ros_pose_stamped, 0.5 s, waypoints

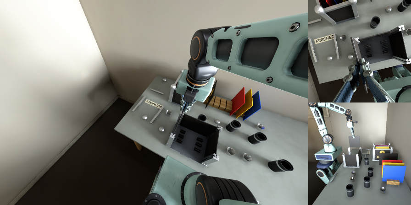R 283 174 322, 14 1 -99, 0 -100 -1, 4. Base. Head 28 52. Camera -14 170 698, 54 29 -79, 47 -88 0
pose: {position: {x: 0.2827, y: 0.1740, z: 0.3225}, orientation: {x: -0.997, y: -0.002, z: -0.072, w: 0.006}}
gripper: {position: 0.0040}
base: {forward: 0.0000, left: 0.0000, turn_left: 0.000}
head: {pan: 0.488, tilt: 0.908}

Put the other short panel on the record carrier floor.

pose: {position: {x: 0.2817, y: 0.1747, z: 0.3051}, orientation: {x: -0.998, y: -0.002, z: -0.068, w: 0.006}}
gripper: {position: 0.0000}
base: {forward: 0.0000, left: 0.0004, turn_left: 0.000}
